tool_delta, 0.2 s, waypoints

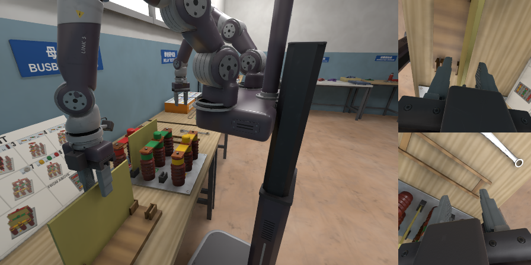R -104 270 1087, -1 100 0, 87 1 49, 47. L -245 305 366, 0 100 -1, -96 0 27, 40. Base. Camera 1351, 0 39 92, 100 -1 0

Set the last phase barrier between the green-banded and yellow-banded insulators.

R500500500 L500501499500500500460 B500500500
